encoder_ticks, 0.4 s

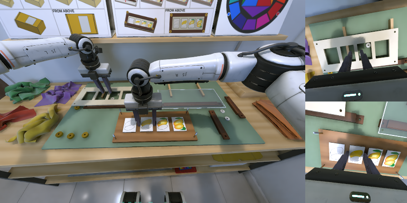R joints 97 7 -99 92 -83 84 83, 409 29 37, 1 -3 -100, 2 -100 3, 57. L joints 103 36 -109 70 -81 77 33, 609 269 63, 14 1 -99, 2 -100 0, 32. Torso joints 273. Base. Head 0 46. Camera 151 0 443, 70 0 -72, 0 -100 0
3156,2125,926,3096,1100,3000,2994,57,3219,2453,809,2839,1129,2919,2428,32,273,0,0,2048,2049,2568

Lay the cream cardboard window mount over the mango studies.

3141,2137,931,3090,1110,2991,2970,51,3219,2453,809,2838,1129,2920,2427,32,272,0,0,2048,2048,2568
